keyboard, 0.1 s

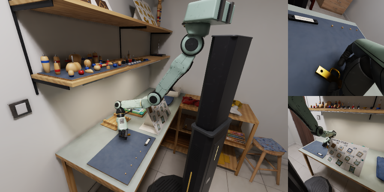R -142 728 896, 0 100 0, 26 0 -97, 29, tips 22 23 129, 22 90 130, 8 52 89, -13 49 79. Base. Camera 741, 1 38 93, 100 -3 0

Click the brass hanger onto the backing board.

> f2
